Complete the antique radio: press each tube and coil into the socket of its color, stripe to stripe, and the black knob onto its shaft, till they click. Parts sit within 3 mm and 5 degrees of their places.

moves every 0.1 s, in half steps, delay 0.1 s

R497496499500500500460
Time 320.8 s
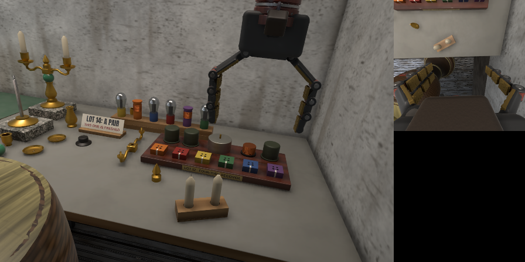C524 R532544353500600500598500482132e460410313

R495496515500508500460
R492498538500518500460
R488500568500536500500
R485504593500552500500
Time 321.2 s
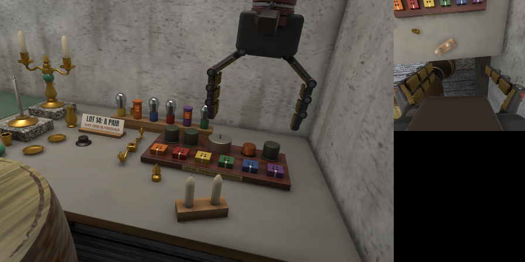C524 R531544358499600500596500473130e461410315

R484508611502566499460
R482514621502572499460
R481516623502576499460
R479520624502578499460
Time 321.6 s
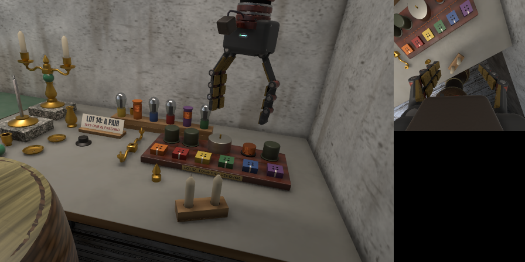C524 R528547382500600499573500431099e464414326

R479524624502578499460
R479526624502578499465
R481524625504578498500
R483524624504578498500
